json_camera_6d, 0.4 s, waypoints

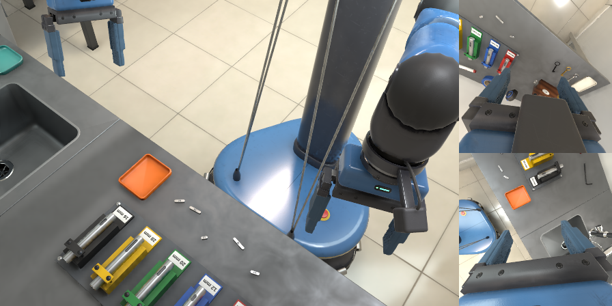R -240 -155 754, -1 88 47, -81 27 -52, 94. L 160 102 579, -15 73 67, 96 26 -7, 94. Camera 738, 1 -58 -82
{"right": {"position": [-0.240, -0.155, 0.754], "rotation": [0.590, 0.380, -0.712, -0.807, 0.272, -0.524], "gripper": 0.094}, "left": {"position": [0.160, 0.102, 0.579], "rotation": [0.223, -0.636, 0.739, 0.963, 0.261, -0.065], "gripper": 0.094}}

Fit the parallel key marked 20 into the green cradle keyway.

{"right": {"position": [-0.241, -0.155, 0.754], "rotation": [0.590, 0.380, -0.712, -0.807, 0.272, -0.524], "gripper": 0.094}, "left": {"position": [0.147, 0.097, 0.587], "rotation": [0.137, -0.644, 0.753, 0.975, 0.224, 0.014], "gripper": 0.075}}
